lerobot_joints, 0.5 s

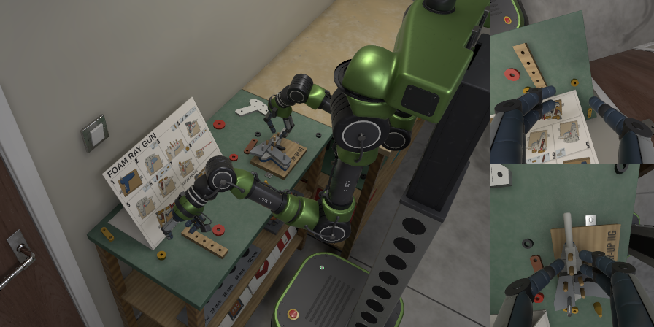R joints -15 -9 120 -9 -74 -167, 444 -140 84, -4 -1 -100, -100 -2 4, 21, tips 0 -20 146, 12 18 147, -12 18 147. L joints 29 -6 130 -25 -78 -140, 423 458 178, 23 11 -97, 32 93 18, 49, tips 0 34 145, 12 -32 146, -12 -32 147. Torso joints 708. Base. Camera -116 1025 1281, 35 -59 -73, -84 -54 3
{"right_j1.pos": -15.0, "right_j2.pos": -9.0, "right_j3.pos": 119.8, "right_j4.pos": -9.0, "right_j5.pos": -74.1, "right_j6.pos": -166.9, "right_grip.pos": 17, "right_thumb_x.pos": 0.0, "right_thumb_y.pos": -20.2, "right_thumb_z.pos": 145.5, "right_index_x.pos": 11.5, "right_index_y.pos": 18.3, "right_index_z.pos": 147.0, "right_middle_x.pos": -11.5, "right_middle_y.pos": 18.3, "right_middle_z.pos": 146.7, "left_j1.pos": 28.9, "left_j2.pos": -6.0, "left_j3.pos": 129.6, "left_j4.pos": -24.7, "left_j5.pos": -78.0, "left_j6.pos": -140.0, "left_grip.pos": 39, "left_thumb_x.pos": 0.0, "left_thumb_y.pos": 33.6, "left_thumb_z.pos": 144.9, "left_index_x.pos": 11.5, "left_index_y.pos": -32.4, "left_index_z.pos": 146.4, "left_middle_x.pos": -11.5, "left_middle_y.pos": -32.3, "left_middle_z.pos": 146.5, "t1.pos": 708.4, "forward.pos": 0.0, "left.pos": 0.0, "turn_left.pos": 0.0}

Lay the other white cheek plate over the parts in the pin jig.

{"right_j1.pos": -13.6, "right_j2.pos": -5.7, "right_j3.pos": 119.6, "right_j4.pos": -15.0, "right_j5.pos": -79.1, "right_j6.pos": -157.8, "right_grip.pos": 43, "right_thumb_x.pos": 0.0, "right_thumb_y.pos": -37.2, "right_thumb_z.pos": 145.8, "right_index_x.pos": 11.5, "right_index_y.pos": 35.9, "right_index_z.pos": 147.1, "right_middle_x.pos": -11.5, "right_middle_y.pos": 35.7, "right_middle_z.pos": 146.8, "left_j1.pos": 28.8, "left_j2.pos": -5.9, "left_j3.pos": 129.5, "left_j4.pos": -24.7, "left_j5.pos": -78.0, "left_j6.pos": -140.0, "left_grip.pos": 39, "left_thumb_x.pos": 0.0, "left_thumb_y.pos": 33.8, "left_thumb_z.pos": 144.9, "left_index_x.pos": 11.5, "left_index_y.pos": -33.1, "left_index_z.pos": 146.4, "left_middle_x.pos": -11.5, "left_middle_y.pos": -32.5, "left_middle_z.pos": 146.5, "t1.pos": 708.4, "forward.pos": -0.1, "left.pos": -0.1, "turn_left.pos": 0.0}
